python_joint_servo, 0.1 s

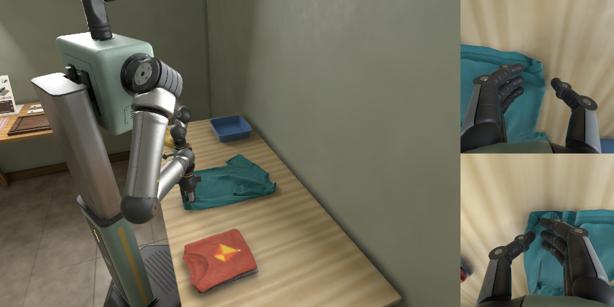R joints -40 21 -23 126 4 -81 -35, 185 -175 44, 0 -1 -100, 47 88 0, 8, tips 0 -12 144, 23 13 146, 0 13 146, -23 13 146. L joints 60 11 -112 100 -66 -34 59, 306 12 43, 1 0 -100, 47 88 0, 46, tips 0 33 145, 23 -31 147, 0 -31 147, -23 -31 147. Torso joints 918. Base. Camera -341 -878 897, 62 54 -57, 66 -75 0
right.servo_j([-0.700, 0.366, -0.408, 2.194, 0.071, -1.420, -0.610])
right.gripper.move(0.008)
right.move_thumb(0.000, -0.012, 0.144)
right.move_index(0.023, 0.013, 0.146)
right.move_middle(0.000, 0.013, 0.146)
right.move_ring(-0.023, 0.013, 0.146)
left.servo_j([1.055, 0.198, -1.957, 1.740, -1.158, -0.589, 1.025])
left.gripper.move(0.046)
left.move_thumb(0.000, 0.033, 0.145)
left.move_index(0.023, -0.031, 0.147)
left.move_middle(0.000, -0.031, 0.147)
left.move_ring(-0.023, -0.031, 0.147)
torso.move(0.918)
base.move(0.000, 0.000, 0.000)

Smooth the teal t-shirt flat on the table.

right.servo_j([-0.694, 0.354, -0.407, 2.157, 0.067, -1.390, -0.613])
right.gripper.move(0.011)
right.move_thumb(0.000, -0.015, 0.145)
right.move_index(0.023, 0.012, 0.146)
right.move_middle(0.000, 0.014, 0.147)
left.servo_j([1.034, 0.196, -1.969, 1.694, -1.115, -0.593, 0.975])
left.move_thumb(0.000, 0.032, 0.145)
left.move_middle(0.000, -0.030, 0.147)
left.move_ring(-0.023, -0.030, 0.147)
